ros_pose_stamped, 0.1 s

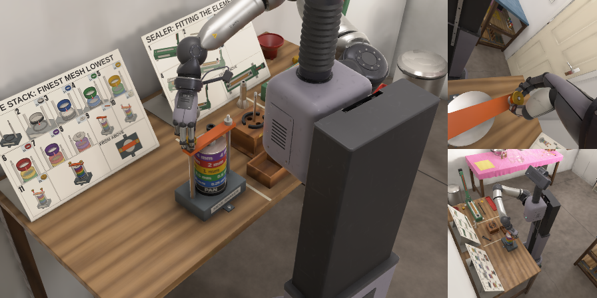R 282 133 232, 0 0 -100, -67 74 0, 23, tips 12 21 104, 21 57 105, 6 57 105, -8 36 47. Base. Camera -546 670 1054, 60 -46 -65, -61 -80 1
pose: {position: {x: 0.2815, y: 0.1329, z: 0.2318}, orientation: {x: -0.361, y: 0.933, z: -0.001, w: 0.001}}
gripper: {position: 0.0230}
thumb: {thumb_x: 0.0121, thumb_y: 0.0210, thumb_z: 0.1041}
index: {index_x: 0.0207, index_y: 0.0565, index_z: 0.1052}
middle: {middle_x: 0.0056, middle_y: 0.0566, middle_z: 0.1049}
ring: {ring_x: -0.0082, ring_y: 0.0359, ring_z: 0.0468}
base: {forward: 0.0000, left: 0.0000, turn_left: 0.000}

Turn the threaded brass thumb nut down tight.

pose: {position: {x: 0.2824, y: 0.1331, z: 0.2313}, orientation: {x: -0.193, y: 0.981, z: 0.000, w: 0.000}}
gripper: {position: 0.0080}
thumb: {thumb_x: 0.0154, thumb_y: 0.0323, thumb_z: 0.1016}
index: {index_x: 0.0188, index_y: 0.0495, index_z: 0.1031}
middle: {middle_x: 0.0052, middle_y: 0.0497, middle_z: 0.1026}
ring: {ring_x: -0.0082, ring_y: 0.0359, ring_z: 0.0467}
